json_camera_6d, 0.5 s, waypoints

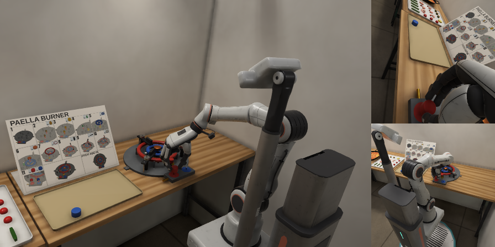R -48 197 1310, -12 92 38, -97 -4 -22, 25, tips 21 44 176, 34 91 178, 9 89 177, -15 61 80, -31 60 72. Base. Camera 760, 12 -91 -39
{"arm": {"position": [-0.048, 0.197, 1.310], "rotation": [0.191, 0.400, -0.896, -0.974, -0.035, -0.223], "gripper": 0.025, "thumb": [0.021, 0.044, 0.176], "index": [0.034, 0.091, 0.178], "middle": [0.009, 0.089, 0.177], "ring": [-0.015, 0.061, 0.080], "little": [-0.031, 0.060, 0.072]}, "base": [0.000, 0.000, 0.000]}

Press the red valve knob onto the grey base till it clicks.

{"arm": {"position": [-0.048, 0.202, 1.313], "rotation": [0.192, 0.389, -0.901, -0.974, -0.034, -0.223], "gripper": 0.011, "thumb": [0.023, 0.055, 0.174], "index": [0.033, 0.084, 0.176], "middle": [0.009, 0.087, 0.176], "ring": [-0.015, 0.061, 0.080], "little": [-0.030, 0.059, 0.073]}, "base": [0.000, 0.000, 0.000]}
